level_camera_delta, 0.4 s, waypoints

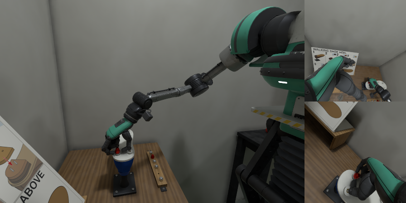R -122 328 493, 1 100 2, -92 2 -40, 13, tips 18 27 106, 18 67 107, 6 44 69, -10 40 62, -22 40 55. L -37 -152 229, -13 68 72, 85 -29 43, 96, tips 15 12 123, 21 -106 124, 4 -106 125, -13 -107 122, -28 -104 102. Base. Camera 494, 1 24 97, 100 -2 0

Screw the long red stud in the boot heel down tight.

R496498500498418499501t500500500i500500500m500499505r500500503l500500503 L499501500500500500500 B500500500
